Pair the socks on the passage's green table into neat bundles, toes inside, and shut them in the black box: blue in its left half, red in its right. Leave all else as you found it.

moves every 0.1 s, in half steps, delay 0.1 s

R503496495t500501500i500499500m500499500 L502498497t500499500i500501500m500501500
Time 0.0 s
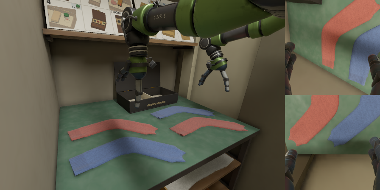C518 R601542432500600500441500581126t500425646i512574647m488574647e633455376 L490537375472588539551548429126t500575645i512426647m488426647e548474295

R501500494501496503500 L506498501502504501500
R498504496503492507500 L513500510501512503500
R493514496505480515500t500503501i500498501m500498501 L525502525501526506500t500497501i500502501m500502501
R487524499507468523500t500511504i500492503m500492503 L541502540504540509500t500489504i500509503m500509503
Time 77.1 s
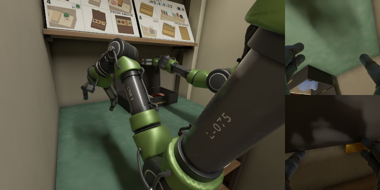C518 R509518509431505572428501430100t500441646i512558647m488558646e588526389 L460550377482593532404476514100t500559645i512442646m488442647e522559301

R520506474
R527504464
R530506457
R531506455
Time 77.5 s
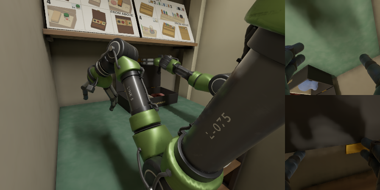C518 R512518505431505572428501431100t500441646i512558647m488558646e590530386 L460550377482593532404476514100t500559645i512442646m488442647e522559301

R530506457
R533504456497502501500
R536510451494506499500
R540518442493510496500
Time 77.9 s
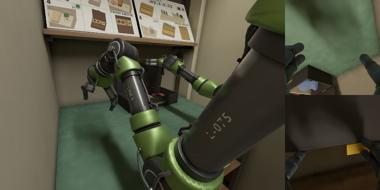C518 R517518497431505572428501431100t500441646i512558647m488558646e594538380 L460550377482593532404476514100t500559645i512442646m488442647e522559301

R545528435489512495500
R548536430487514491500
R549544428483516489500
R550552427479516489500m500498501
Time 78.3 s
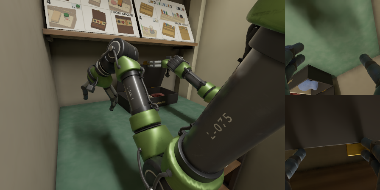C518 R525521486436511576424502436100t500442646i512558647m488559646e598546372 L460550377482593533404476514100t500559645i512442646m488442647e522559301

R549560428475516488500t500499499
R548558430474512485500t500499500
R545558431473510482500
R543562432473508482500
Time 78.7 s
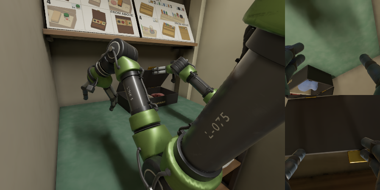C518 R533532474444527579419501442100t500441645i512558647m488558647e602553363 L460551377482593532404476514100t500559645i512442646m488442647e522559301

R540568437471508481500 L502498496
R537574444471508481500
R530578453471508481500
R527580460471506481500
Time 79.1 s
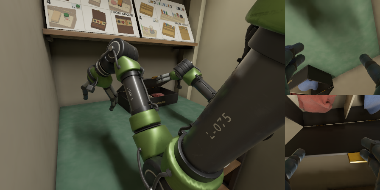C518 R539544463452545575416500446100t500440646i512558647m488558647e606556357 L460550377482593532404476514100t500559645i512442646m488442647e522559301

R523580467472506484500
R518576473474504485500
R512570481478502487500m500501500
R508564488481502488500
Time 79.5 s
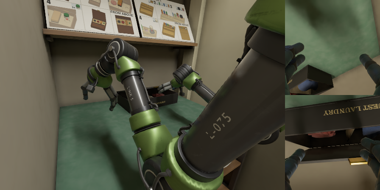C518 R543559458459561568414500448100t500440646i512558647m488558647e608558355 L460550377482593532404476514100t500559645i512442646m488442647e522559301

R506554492483502489500
R504548496487502491500
R501544498
R500542500495502497500
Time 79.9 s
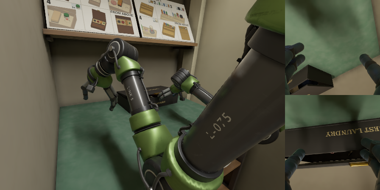C518 R544569456463570562414500449101t500440646i512558647m488558647e608557355 L460550377482593532404476514100t500559645i512442646m488442647e522559301

R499534502
R499522502
R499512502m500499500
hold
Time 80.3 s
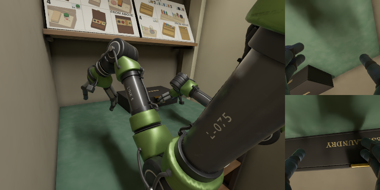C518 R544574456464571561414500449101t500440646i512558647m488559647e608558355 L460550377482593532404476514100t500559645i512442646m488442647e522559301

hold
hold
hold
R506498492
R513498482
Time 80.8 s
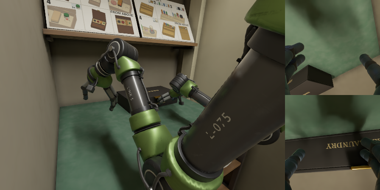C518 R544575456464571561414500449101t500440646i512558647m488558647e608558355 L460550377482593532404476514100t500559645i512442646m488442647e522559301

R525498463
R538496450500498500500t500496500i500504500m500504500
R553488444496492494500
R564474447494486486500m500504500
